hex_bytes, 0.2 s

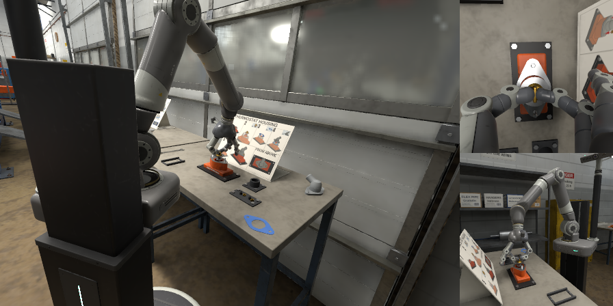R -28 332 989, -15 95 27, 77 -6 63, 1, tips 0 -15 157, 30 95 177, 0 9 159, -30 95 176. Base. Camera 435, 3 31 95, 100 -8 0

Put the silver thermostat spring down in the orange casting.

7E980083A8047D881FFFF800800800800800800800800800800800800800800800
